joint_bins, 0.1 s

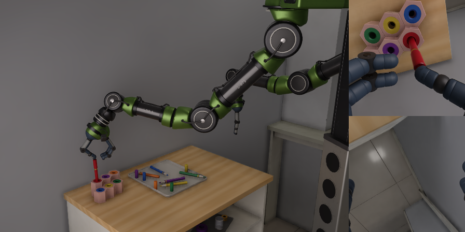R joints -30 49 43 15 -110 23, 638 128 151, 28 15 -95, 95 10 30, 126, tips 0 -75 146, 12 73 147, -12 73 147. L joints 60 35 66 -24 -67 -142, 374 802 153, 1 3 -100, -8 100 2, 17, tips 0 17 128, 12 -18 131, -12 -17 131. Torso joints 711. Base. Camera -1053 940 781, 91 -28 -31, -30 -96 1

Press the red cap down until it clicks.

128 128 128 128 128 128 255 128 128 128 128 128 128 128 128 128 128 128 128 128 128 128 66 128 128 128 128 128 128 128 128 128 128 128 128 128
